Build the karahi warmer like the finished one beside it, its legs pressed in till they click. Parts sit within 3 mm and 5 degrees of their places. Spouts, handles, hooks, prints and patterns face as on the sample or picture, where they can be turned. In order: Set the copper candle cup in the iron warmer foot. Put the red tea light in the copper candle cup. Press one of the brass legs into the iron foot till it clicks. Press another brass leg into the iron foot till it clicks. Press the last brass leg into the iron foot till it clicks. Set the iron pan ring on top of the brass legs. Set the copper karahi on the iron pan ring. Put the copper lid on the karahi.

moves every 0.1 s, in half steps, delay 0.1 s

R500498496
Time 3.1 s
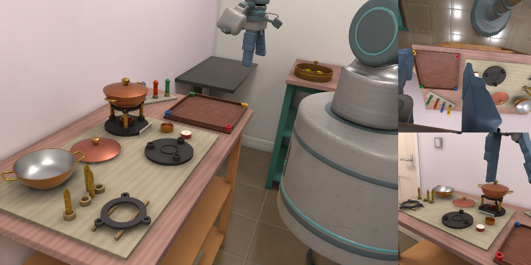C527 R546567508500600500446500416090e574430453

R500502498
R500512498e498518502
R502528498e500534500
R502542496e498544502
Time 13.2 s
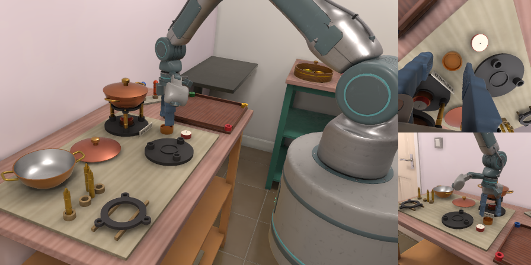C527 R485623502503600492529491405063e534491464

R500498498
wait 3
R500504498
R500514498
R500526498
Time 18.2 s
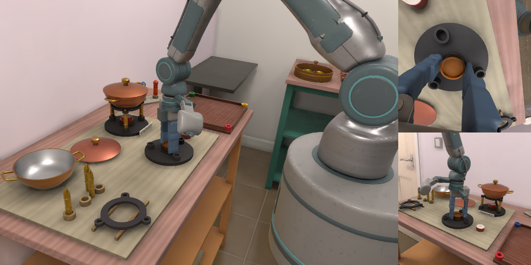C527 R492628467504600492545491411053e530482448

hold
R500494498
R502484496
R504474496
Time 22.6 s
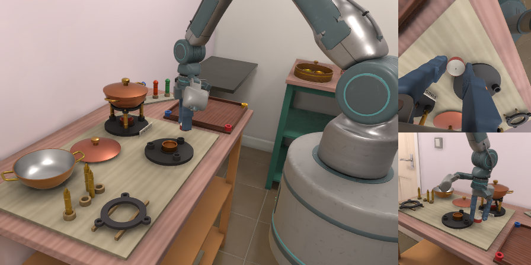C527 R499618490502600492523491403037e540477456

R462480412500512500500
R464494416500510500500
R471506431498510500500
R478514449498508500500
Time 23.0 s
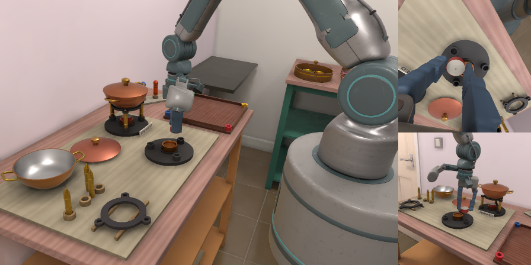C527 R492615474502600492515492402037e537474448

R489518469
R497518486
R502512496
R502504500
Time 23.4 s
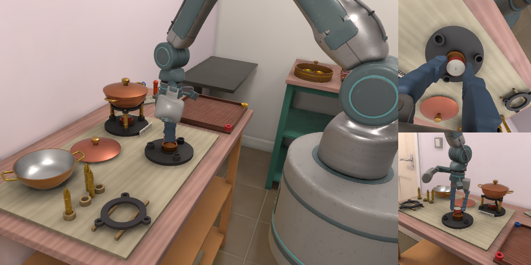C527 R489619467502600492512491401037e533476445

hold
hold
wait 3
R502506502
R504516504
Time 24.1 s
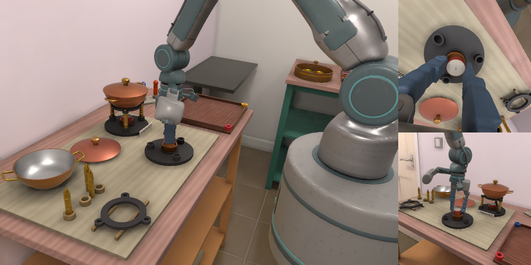C527 R489620467502600491512491401037e533477446

R504520502
R502518500
R502510500
hold
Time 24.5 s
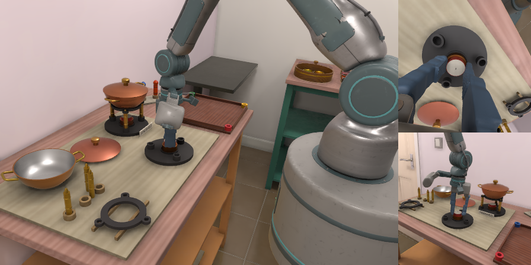C527 R489624468502600491512491401037e531480447

hold
R502500498
R502500498500502500509
hold
hold
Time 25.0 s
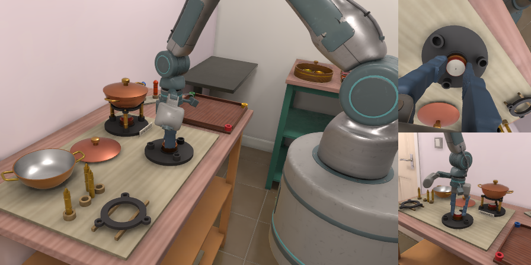C527 R489625468502600491511491401040e531480447

hold
R502498498
R502490496
R502480494
R499466488
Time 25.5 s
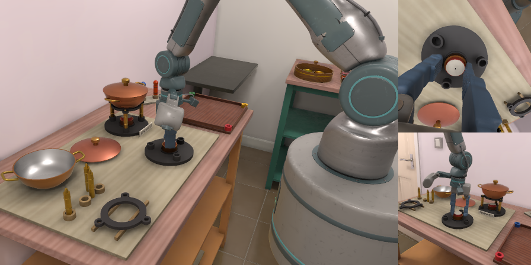C527 R489624468502600491511491401046e532478446

R491456478
R478454457
R463456436502500500500
R452462422
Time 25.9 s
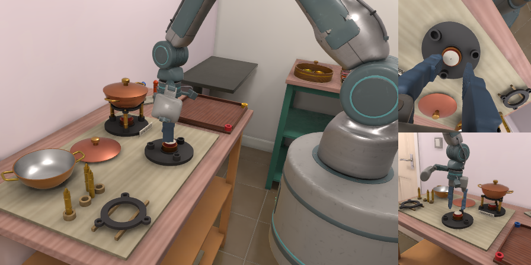C527 R486615461502600492511491401046e534473439

R446468417502498502500
R446474415502498502500
R446476415502500502500
R444478413502500502500
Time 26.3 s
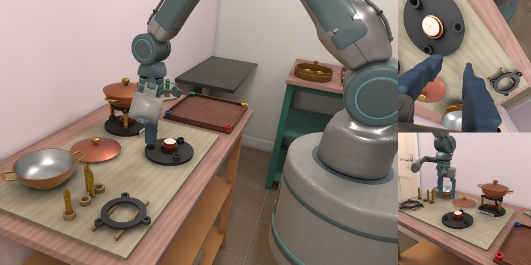C527 R474609443501600494512494401046e530471427

R444482413502500500500
R442486415502500500500
R442486415502500502500
R444486415
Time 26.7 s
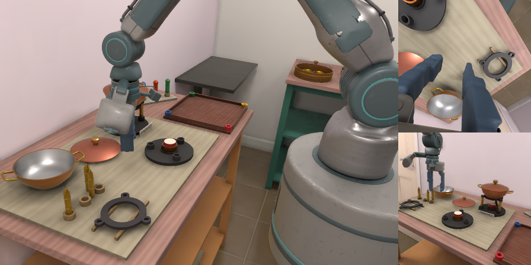C527 R463606427502600496511496401046e527473418

R446488415502500502500
R444492415
R442496415502500502500
R446498419
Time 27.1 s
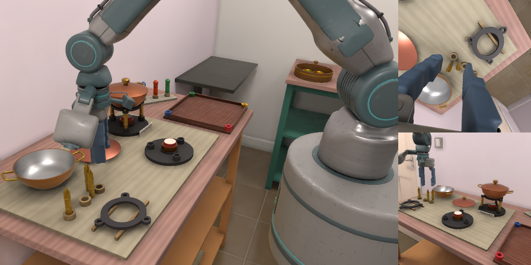C527 R450604408501600499511498401046e521477408

R451502426
R465510444500498502500
R476516461
R489516481500500502500
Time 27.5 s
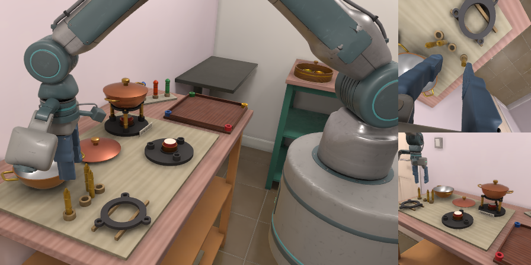C527 R439605393501600500512500401046e515484400

R498512494
R502506500
hold
R502500500
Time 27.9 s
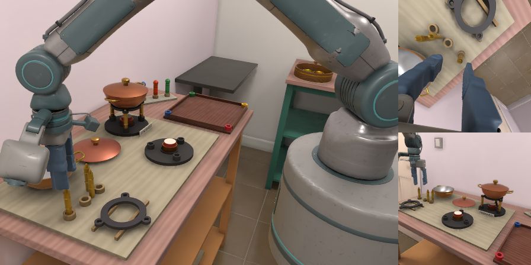C527 R438609390500600500512500401046e513487398

hold
hold
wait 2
R504496502
R506496504
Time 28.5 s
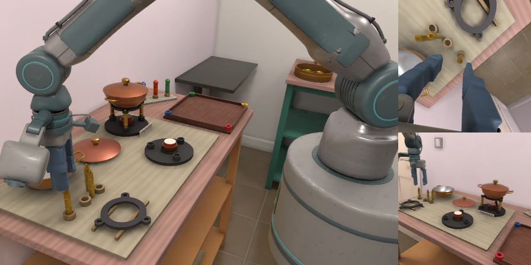C527 R438609390500600500512500401046e513487398

hold
hold
hold
R504502502500500500483
R508510506
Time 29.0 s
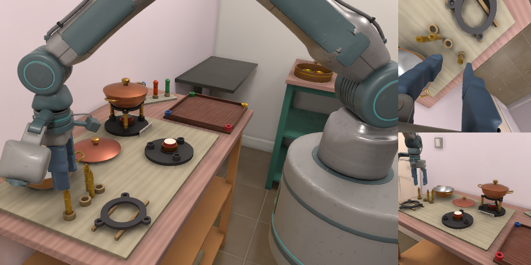C527 R438609391500600500512500401046e513487398

R508524506
R506536506
R504542504
R502540504
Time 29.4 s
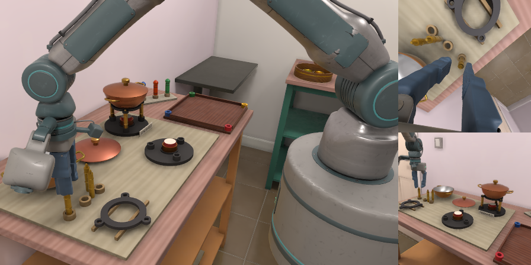C527 R439614392500600500512500401029e512490399

R502530502
R502518502
R504506500
hold
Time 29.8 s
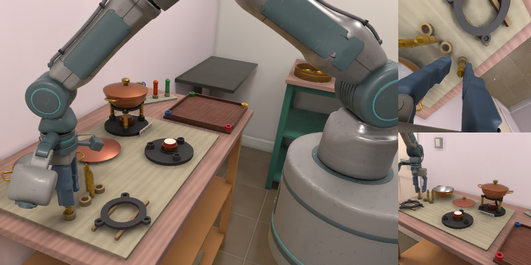C527 R439622392500600500512500401029e509494399

R502496500
hold
R502498500500500500471
hold
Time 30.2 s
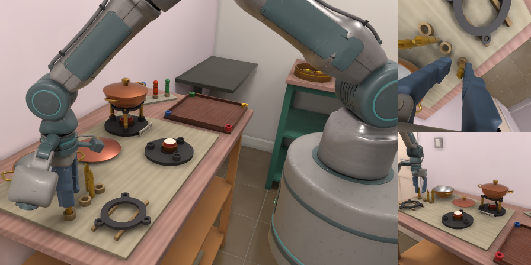C527 R439622392500600500512500401029e509494399

hold
hold
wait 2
R504494500
R502486500
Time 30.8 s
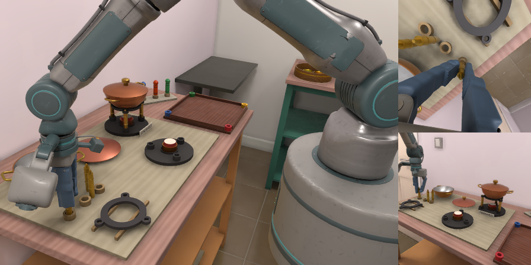C527 R439622392500600500512500401013e509494399

R502476500
R502462502
R506452502
R514450511500502500500
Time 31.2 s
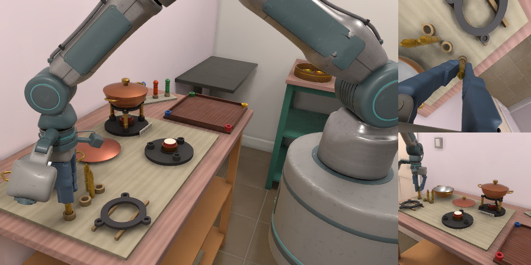C527 R438618392500600500512500401013e511491399

R525458521500506500500
R542462540500510500500
R557466557500514500500
R567468571500516500500
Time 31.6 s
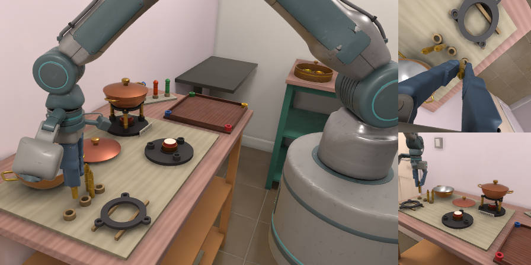C527 R445608398500600500506500400013e519480403

R570472577500518500500
R570478581500518498500
R568482583500520498500
R566486587502520498500
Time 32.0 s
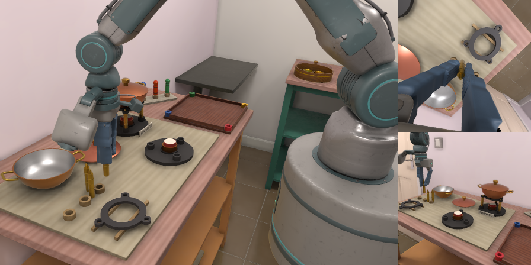C527 R458604413499600499495499400013e526473410

R566488589502520500500
R564490589502520500500
R562492591500522498500
R560496593500522498500
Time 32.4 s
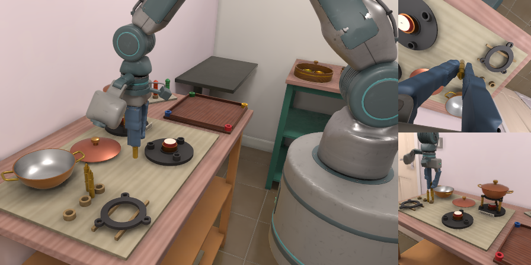C527 R473601434499600499478499403013e536466422

R556500595502520498500
R554502595502520500500
R552504597502520500500
R549508598502520498500
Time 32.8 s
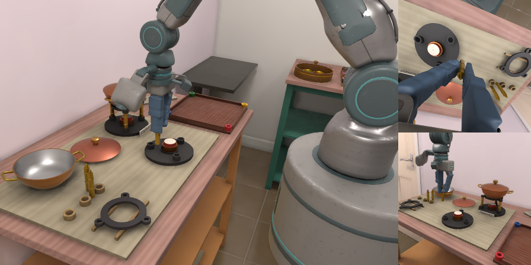C527 R483602452500600499464499407013e540465429

R546512596502518498500
R542518594502516500500
R536520588502516500500
R527524571502512500500
